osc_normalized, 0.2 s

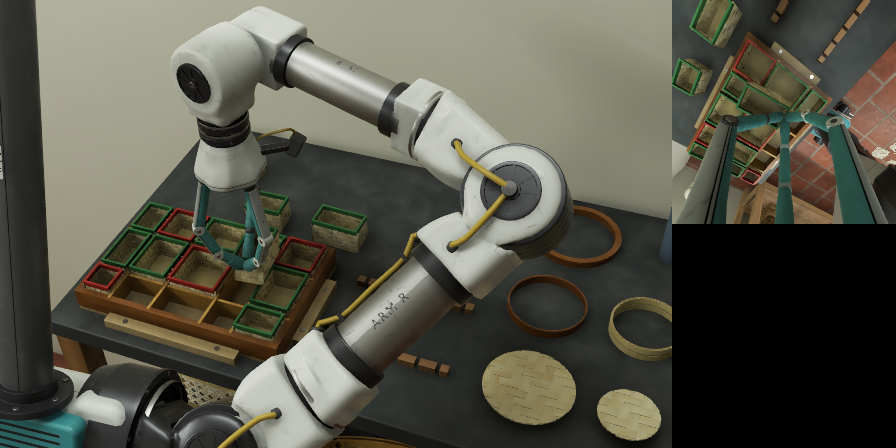R 425 -105 105, 1 0 -100, -100 -1 -1, 0, tips 0 -7 199, 5 4 198, -4 4 199. Base. Camera -355 -499 920, 71 24 -66, 29 -96 -4

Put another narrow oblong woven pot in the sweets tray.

[-0.041, 0.065, -0.048, 0.001, 0.005, -0.074, 0.90, 0.000, 0.000, 0.000, 0.000, 0.000, 0.000, 0.000, 0.000, 0.000, 0.000, 0.000, 0.000]
